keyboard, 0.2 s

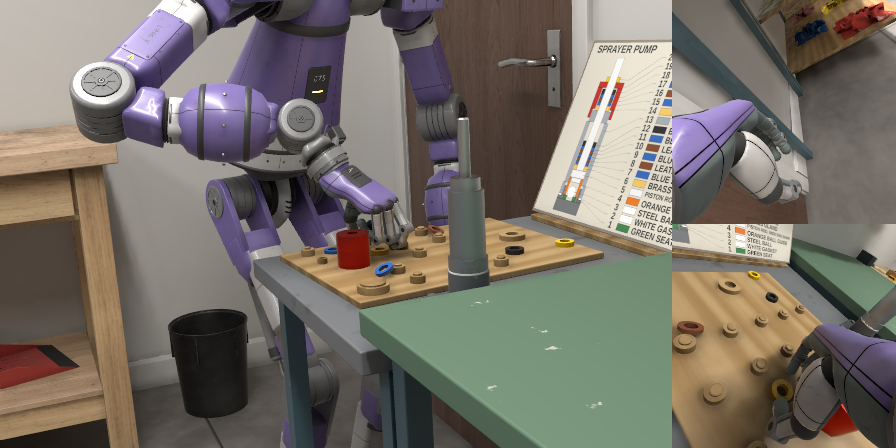R 43 336 1278, 9 99 11, 78 0 -62, 20, tips 17 22 106, 17 71 108, 6 44 74, -10 40 66. L 271 687 1701, 0 100 0, -61 0 79, 34, tips 15 -22 124, 21 -72 125, 4 -71 126, -12 -72 122. Base. Camera 1121, -2 22 97, 100 7 0

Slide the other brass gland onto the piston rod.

R> f3 x7 thumb 0 2 0 index 0 -2 0
